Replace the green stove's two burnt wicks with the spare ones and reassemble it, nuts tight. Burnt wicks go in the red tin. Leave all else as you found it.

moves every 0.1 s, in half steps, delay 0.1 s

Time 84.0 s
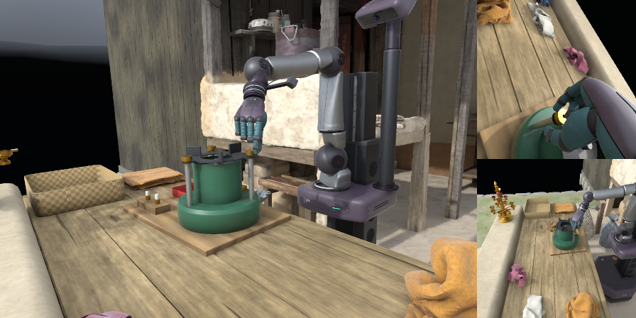C511 R514531460500600500478500402013t515526624i516566625m506543574r490540566l479539560e581470545

R477500492i499501501
R474498514i499503501
R465498513t497501500
R460498497
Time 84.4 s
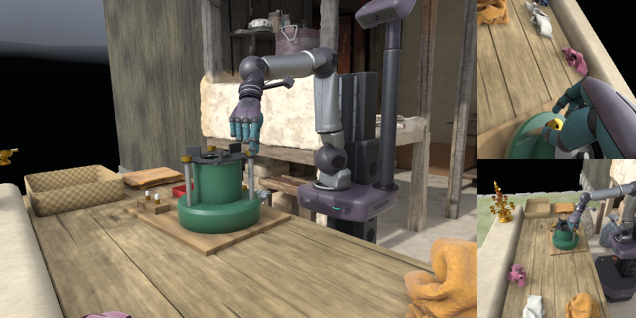C511 R510531457500600500478500402016t519524625i515567625m506543574r490540566l479539560e577470544

R463500494t494504500
R485498522t495507499
R507498552t498509499
R522496543t500504499
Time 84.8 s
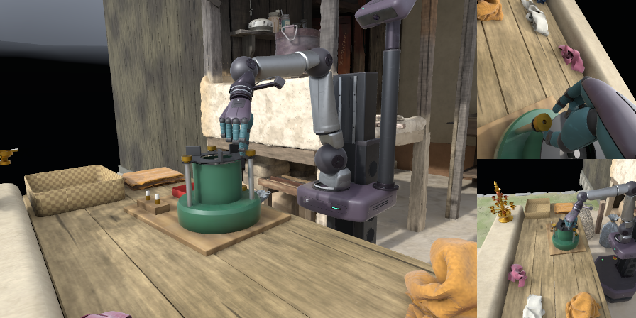C511 R505531459500600500478500402014t513526625i515567625m506543574r490540566l479539560e576470544

R525498514t502500500
R528500491
R537500491i501496499
R543500507
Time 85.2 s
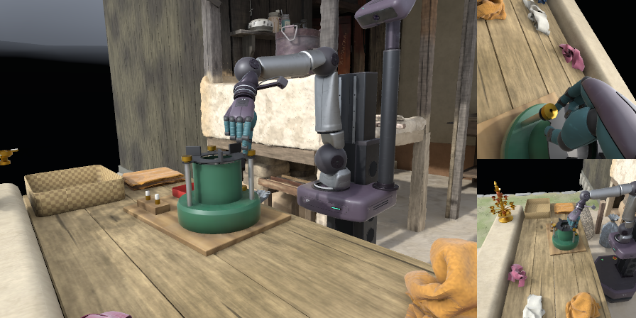C511 R509531461500600500478500403015t515527624i514572626m506543574r490540566l479539560e580470545

R539500511t500499500i501493499
R516500481i501491499
R492500452i501490499
R479500459
